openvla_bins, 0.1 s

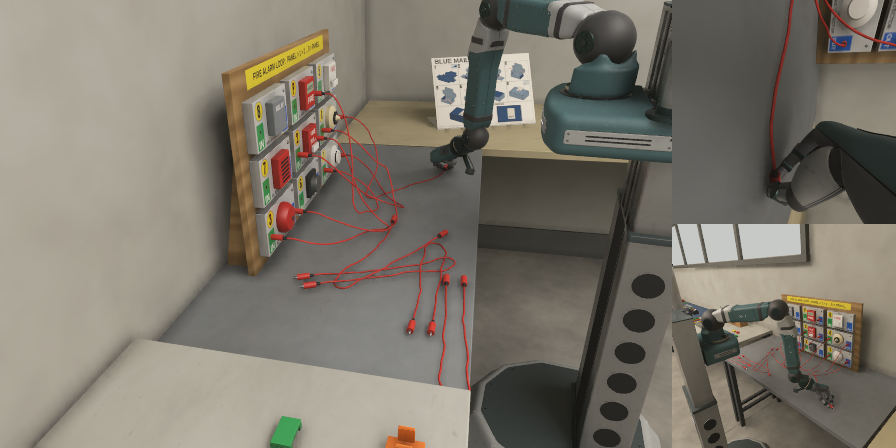R 368 -193 1754, 33 29 90, -92 -12 37, 1, tips 15 36 124, 16 59 126, 7 44 69. Base. Camera 1442, -4 -89 -45

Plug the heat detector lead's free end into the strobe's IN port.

128 123 125 128 128 128 0 128 128 128 128 128 128 128 128 127 128 128 128
